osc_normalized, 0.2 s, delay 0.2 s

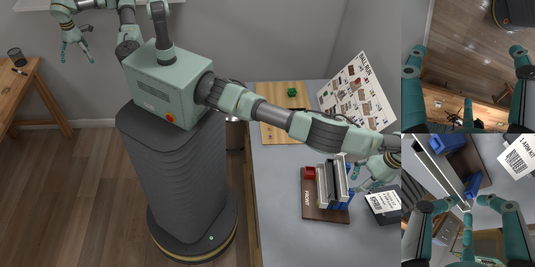R 124 -708 193, -16 30 -94, -58 -80 -16, 36, tips 0 -26 147, 22 13 146, -23 13 147. L 49 606 281, 0 0 -100, 0 -100 0, 142, tips 0 82 147, 71 -41 147, -71 -41 147. Base. Camera -608 -653 1170, 49 42 -77, 58 -81 -7

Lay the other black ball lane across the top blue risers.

[0.174, 0.229, -0.052, -0.059, -0.010, -0.048, 0.50, 0.000, 0.000, 0.000, 0.000, 0.000, 0.000, 0.000, 0.000, 0.000, -0.001, 0.002, -0.001, 0.000, 0.000, 0.000, -1.00, 0.000, 0.000, 0.000, 0.000, 0.000, 0.000, 0.000, 0.000, 0.000, 0.000, 0.000, 0.000]
